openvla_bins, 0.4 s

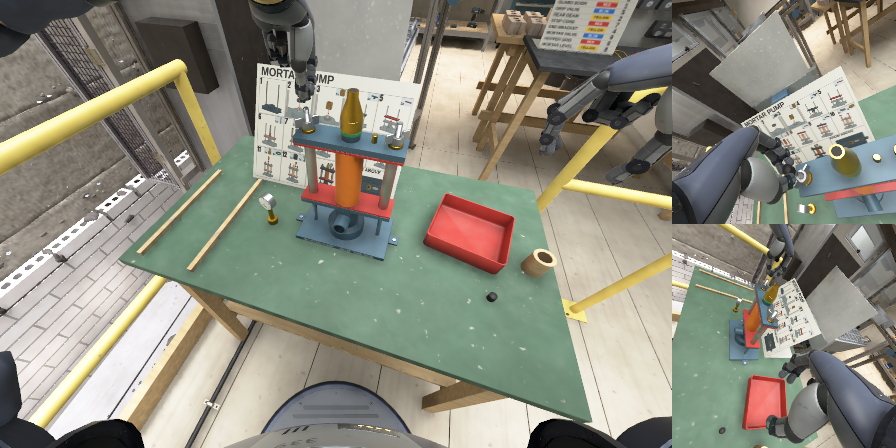R 291 -79 296, 1 65 76, -56 -63 54, 54, tips 15 12 124, 24 81 125, 6 81 125, -10 40 66, -21 39 59. L -51 -215 403, 0 64 77, -5 77 -64, 6, tips 16 -36 124, 24 -59 125, 6 -55 125, -10 -42 56, -22 -42 51. Base. Camera 1262, 0 -64 -77

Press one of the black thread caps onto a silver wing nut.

128 128 128 128 128 128 145 128 128 128 128 128 128 128 128 128 128 128 128 128 128 128 127 133 134 128 128 128 0 128 128 128 128 128 128 128 128 128 128 128 128 128 128 128 128 128 128
